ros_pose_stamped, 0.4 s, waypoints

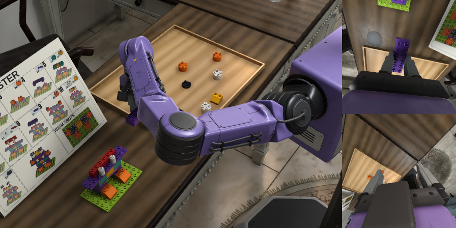R 594 -303 301, 0 0 -100, -52 -85 0, 94. L 449 377 114, 1 -1 -100, 98 21 1, 30. Camera -311 977 1069, 51 -49 -71, -69 -73 0
right_pose: {position: {x: 0.5940, y: -0.3026, z: 0.3015}, orientation: {x: 0.962, y: -0.272, z: -0.001, w: 0.001}}
right_gripper: {position: 0.0940}
left_pose: {position: {x: 0.4492, y: 0.3772, z: 0.1135}, orientation: {x: 0.627, y: 0.779, z: 0.001, w: 0.006}}
left_gripper: {position: 0.0304}

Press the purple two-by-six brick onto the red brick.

right_pose: {position: {x: 0.5940, y: -0.3028, z: 0.3013}, orientation: {x: 0.962, y: -0.272, z: -0.001, w: 0.001}}
left_pose: {position: {x: 0.4040, y: 0.5005, z: 0.1355}, orientation: {x: 0.631, y: 0.776, z: -0.001, w: 0.001}}
left_gripper: {position: 0.0013}
